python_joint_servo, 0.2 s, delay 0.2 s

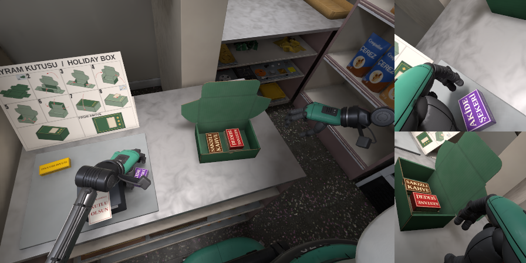R joints 26 99 -41 125 115 -18 -34, 428 -263 164, 21 20 -96, 71 64 29, 46, tips 15 17 124, 24 77 126, 6 77 125, -10 40 66, -21 39 60. L joints 7 62 -14 114 60 -55 1, 460 285 65, 0 -2 -100, -90 44 -1, 78, tips 14 0 124, 24 -93 125, 6 -93 125, -10 -40 66, -21 -39 60. Torso joints 283. Base. Camera 148 205 696, 54 -21 -81, -29 -95 5
right.servo_j([0.461, 1.732, -0.718, 2.188, 2.009, -0.314, -0.595])
right.gripper.move(0.046)
right.move_thumb(0.015, 0.017, 0.124)
right.move_index(0.024, 0.077, 0.126)
right.move_middle(0.006, 0.077, 0.125)
right.move_ring(-0.010, 0.040, 0.066)
right.move_little(-0.021, 0.039, 0.060)
left.servo_j([0.130, 1.074, -0.237, 1.984, 1.050, -0.962, 0.020])
left.gripper.move(0.078)
left.move_thumb(0.014, 0.000, 0.124)
left.move_index(0.024, -0.093, 0.125)
left.move_middle(0.006, -0.093, 0.125)
left.move_ring(-0.010, -0.040, 0.066)
left.move_little(-0.021, -0.039, 0.060)
torso.move(0.283)
base.move(0.000, 0.000, 0.000)

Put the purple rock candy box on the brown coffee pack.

right.servo_j([0.461, 1.732, -0.719, 2.188, 2.011, -0.314, -0.597])
right.move_thumb(0.015, 0.016, 0.124)
right.move_index(0.023, 0.077, 0.126)
right.move_ring(-0.010, 0.041, 0.065)
left.servo_j([0.117, 1.037, -0.274, 1.940, 1.017, -0.915, -0.014])
left.move_index(0.024, -0.092, 0.125)
left.move_middle(0.006, -0.093, 0.126)
left.move_ring(-0.010, -0.040, 0.065)
left.move_little(-0.021, -0.040, 0.059)
